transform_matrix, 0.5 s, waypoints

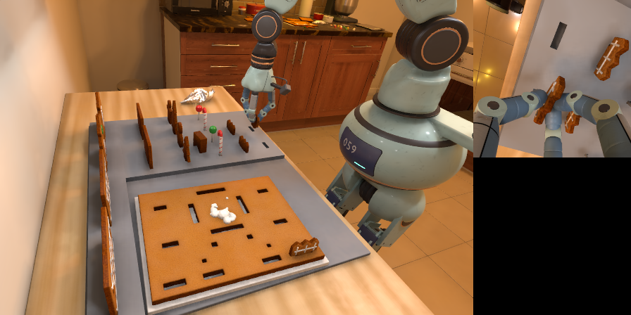R 336 -175 80, 0 -1 -100, 99 -14 0, 5, tips 0 -14 146, 7 5 144, -7 5 144. Base. Camera 706 514 447, -36 -75 -55, -92 37 10
matrix: 0.136 0.991 0.000 0.336 0.991 -0.136 -0.005 -0.175 -0.005 0.001 -1.000 0.080; gripper: 0.005; thumb: 0.000 -0.014 0.146; index: 0.007 0.005 0.144; middle: -0.007 0.005 0.144
base: 0.000 0.000 0.000

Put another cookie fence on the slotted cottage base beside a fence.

matrix: 0.670 0.742 0.001 0.400 0.742 -0.670 0.038 -0.003 0.029 -0.024 -0.999 0.090; gripper: 0.000; thumb: 0.000 -0.006 0.142; index: 0.000 0.000 0.140; middle: 0.000 0.000 0.140
